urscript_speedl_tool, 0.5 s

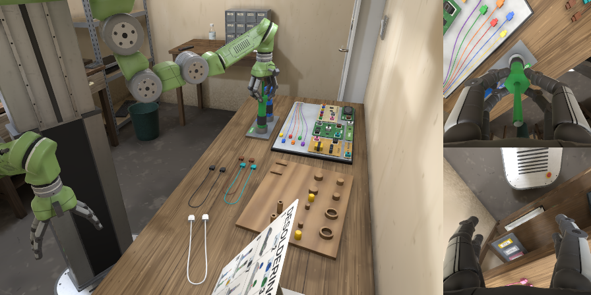R -414 585 555, 0 100 0, 78 0 63, 126, tips 18 -74 147, 18 74 147, -18 74 147, -18 -74 147. L 153 459 1157, 0 100 0, -90 0 -45, 20, tips 19 18 146, 18 -18 146, -18 -18 145, -18 18 145. Base. Camera 1427, -1 51 86, 100 3 0

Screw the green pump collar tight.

speedl(in_tool([0.000, 0.000, 0.000, 0.00, 0.00, 0.00]), a=5) # right
rq_move(0) # right
set_thumb([0.000, 0.000, 0.000]) # right
set_index([0.000, 0.000, 0.000]) # right
set_middle([0.000, 0.000, 0.000]) # right
set_ring([0.000, 0.000, 0.000]) # right
speedl(in_tool([-0.001, 0.000, 0.001, 0.00, 0.01, 2.01]), a=5) # left
rq_move(245) # left
set_thumb([0.000, 0.000, 0.000]) # left
set_index([0.000, 0.000, 0.000]) # left
set_middle([0.000, 0.000, 0.000]) # left
set_ring([0.000, 0.000, 0.000]) # left
set_base([0.000, 0.000, 0.000])
